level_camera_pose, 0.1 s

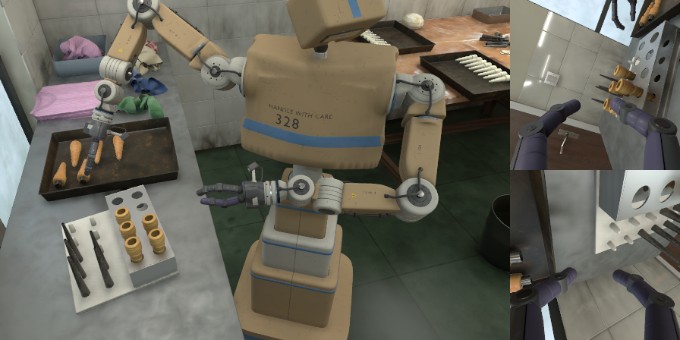R -497 728 894, -28 76 -58, 38 -46 -80, 45, tips 0 -31 146, 0 30 146. L -122 653 694, -100 5 -3, 3 91 42, 36, tips 0 27 146, 0 -26 146. Base. Camera 863, 0 63 77, 100 0 0
R376682474472576442538454420045t500500500i500500500 L469663423400505497503591542036t500500500i500500500 B500500500

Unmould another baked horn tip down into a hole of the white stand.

R375683483472582450518453413050t500499500i500503500 L469662424400506496504595530036
